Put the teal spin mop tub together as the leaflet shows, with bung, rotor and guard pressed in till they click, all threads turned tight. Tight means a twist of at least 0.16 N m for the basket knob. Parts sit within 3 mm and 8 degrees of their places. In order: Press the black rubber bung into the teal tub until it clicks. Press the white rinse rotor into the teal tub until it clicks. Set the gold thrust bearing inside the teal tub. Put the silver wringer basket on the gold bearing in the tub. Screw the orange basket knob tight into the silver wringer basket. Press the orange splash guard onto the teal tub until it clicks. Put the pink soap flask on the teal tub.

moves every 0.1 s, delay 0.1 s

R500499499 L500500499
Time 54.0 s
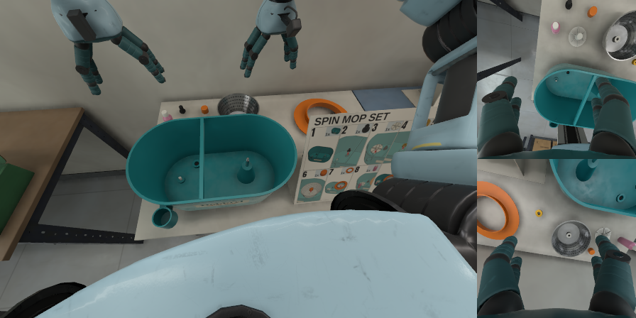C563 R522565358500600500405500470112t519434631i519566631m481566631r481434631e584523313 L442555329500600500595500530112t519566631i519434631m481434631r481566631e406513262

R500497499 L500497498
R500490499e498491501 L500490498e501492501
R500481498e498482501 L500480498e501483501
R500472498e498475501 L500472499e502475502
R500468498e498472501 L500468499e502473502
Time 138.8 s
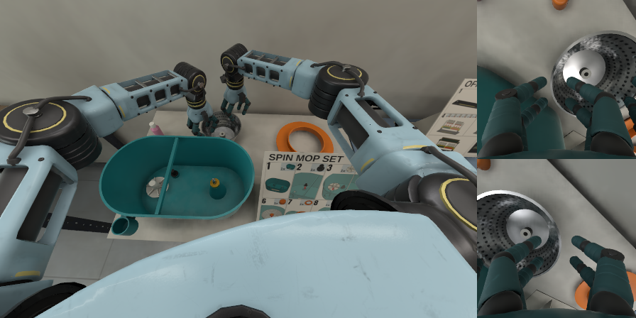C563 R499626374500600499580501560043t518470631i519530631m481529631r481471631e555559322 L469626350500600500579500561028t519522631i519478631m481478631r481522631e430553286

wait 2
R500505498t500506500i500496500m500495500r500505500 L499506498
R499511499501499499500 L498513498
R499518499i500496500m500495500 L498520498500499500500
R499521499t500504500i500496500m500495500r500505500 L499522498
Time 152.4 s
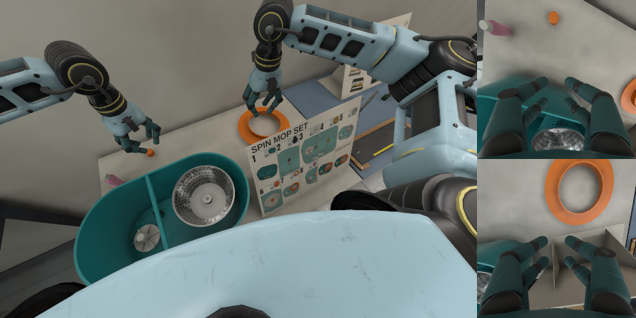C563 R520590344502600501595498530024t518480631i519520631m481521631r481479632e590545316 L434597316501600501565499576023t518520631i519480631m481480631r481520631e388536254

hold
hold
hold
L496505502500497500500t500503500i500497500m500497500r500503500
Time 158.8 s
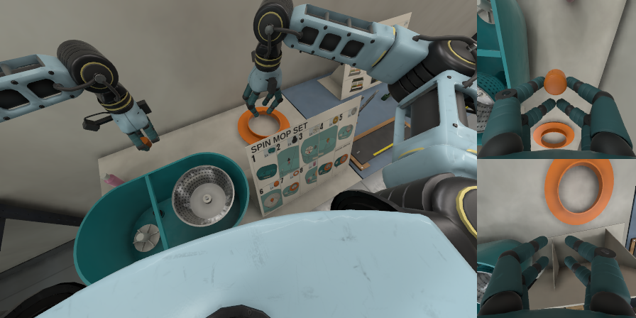C562 R520590344502600500595498530024t518480631i519520631m481521631r481479632e589545316 L438598317499600501445499584027t519520631i519477631m481491627r481507627e390535257

L553499459499486499500t500491497i500515495r500500499
L553502459499486499500r500499499
L553505459499487499500t500492498i500514496r500501500
L553508459499487499500i500513496m500499500e523492522
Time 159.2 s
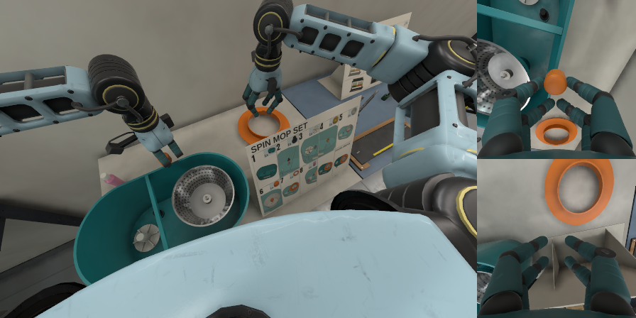C562 R520590344502600500595498530024t518480631i519520631m481521631r481479632e589545316 L456598304499600501432499574027t519520631i519477631m481490628r481507627e393532261

L551513460499487499500i500515495m500501499r500500501
L549518462499487499500i500514496
L541525467500487499500m500500499r500501500
L532529474500489499500i500513496m500499500
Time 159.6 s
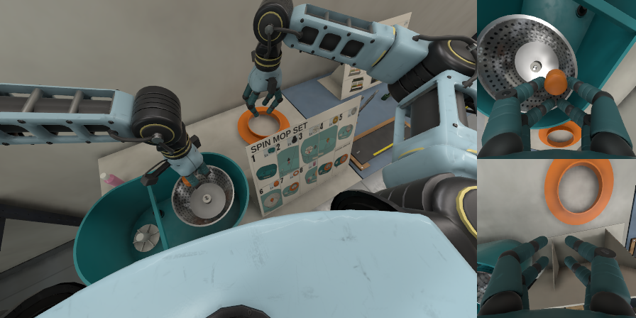C562 R520590344502600500595498530024t518480631i519520631m481521631r481479632e589545316 L473603291499600500422499562027t519520632i519477631m481491628r481508628e401530269

L520527483499492499500t500493498i500512497m500497501r500502500
L511521490499495499500m500498501
L504513495500497499500t500491497i500515495m500501500r500498499
Lt500490497i500517495m500504499r500496499
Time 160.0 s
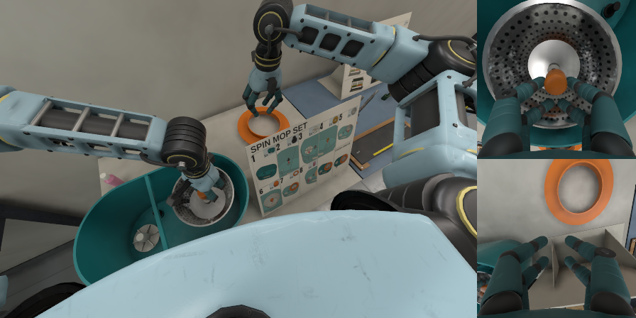C563 R520590344502600500595498530024t518480631i519520631m481521631r481479632e589545316 L480611286499600500416499555027t519520632i519477631m481489628r481510628e409533275

hold
Lt500490497i500517494r500497499
Li500516495m500501500r500499500
Lt500492498i500513496m500498501r500502501
Lt500493498i501512496m500497501r500503501
Lt500494498i501510497m500495501r500505501
L499503498r500505501
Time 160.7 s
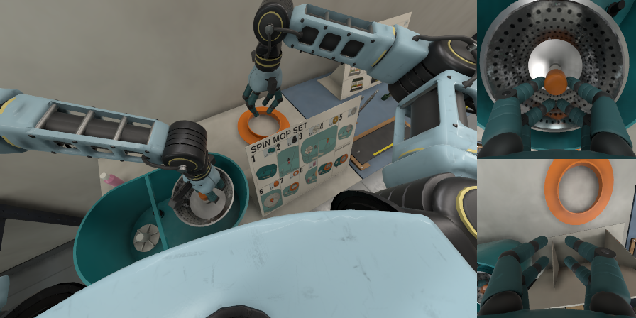C562 R520590344502600500595498530024t518480631i519520631m481521631r481479632e589545316 L481612286500600500416500554027t519520631i519477631m481490628r481508628e409533276

L499506498i501511497r500503501
L499507498t500491497i501516495m500503499r500497499
L500507498t500486496i501522492m500510496r500489496
L500507498t500484494i501526490m500514494r500486494
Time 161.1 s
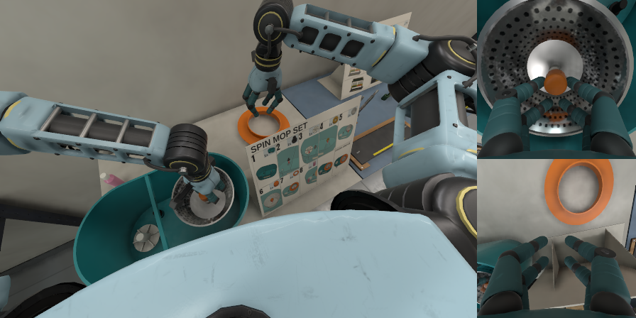C562 R520590344502600500595498530024t518480631i519520631m481521631r481479632e589545316 L480614285500600500416499554027t519520631i519477631m481488628r481510628e409534276

L500508498i501525490m500511495r500490495
L500508499t500487496i501521492m500504498r500496498
L500506499t500490497i501518494m500501500r500499500
Lt500491498i501516495m500499501r500501501
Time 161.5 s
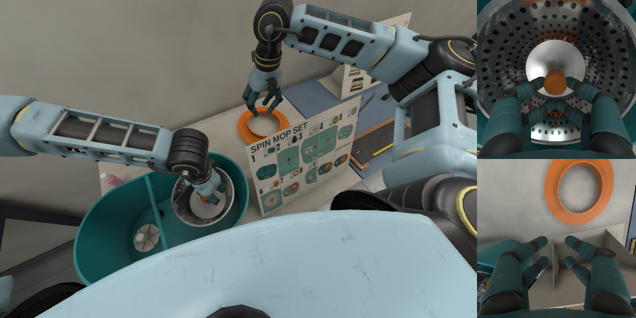C562 R520590344502600500595498530024t518480631i519520631m481521631r481479632e589545316 L480617285500600500416500554026t519519631i519478631m481493627r481505627e409536277

L500501499t500492498i501514496m500498501r500502501
Lt500493498i501513496m500497501r500503501
Lt500493498i501511497m500496501r500504501
Lt500494498i501510497m500495501r500505501
Li501510497m500497501
L501501499500508500500t500491498i501514496m500502500r500499500
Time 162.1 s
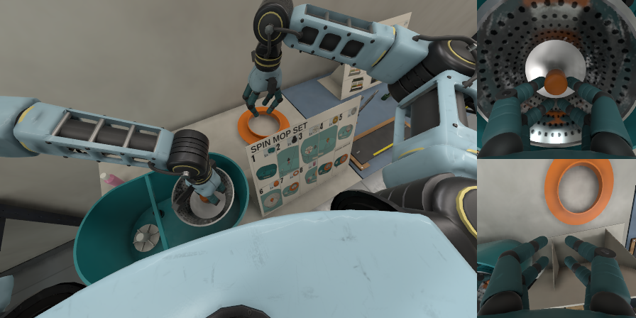C562 R520590344502600501595498530024t518480631i519520631m481521631r481479632e589545316 L480617285500600500416500554027t519520631i519478631m481489628r481509628e410536277

L503501497500523500500t500488496i501519493m500508497r500492497
L504501495501541500500t500485495i501524491m500512495r500487495
L505501492501557500500t500486495i501522492m500509496r500491496e506498503
L505500490501566500500t500488496i501520493m500503498r500497498e504497502
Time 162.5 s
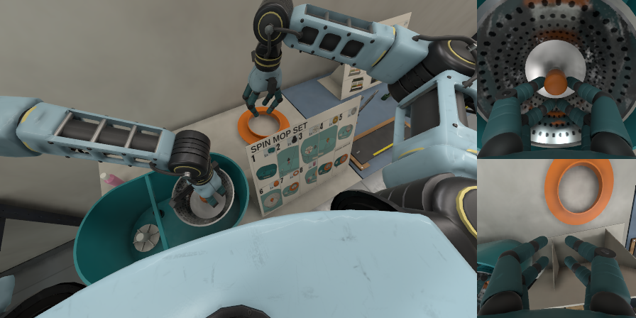C562 R520590344502600501595498530024t518480631i519520631m481521631r481479632e589545316 L481618285500600500430500572026t519520631i519478631m481493627r481506627e410536277

L503500488500571500500t500490497i501517495m500501500r500500499e503497501
L501500487500572500500t500491497i501515495m500499500r500501500e501499500
L498500488500572500500t500492498i501515496m500498501r500502501e497498498
L496501488500572500500i501515496e497498498
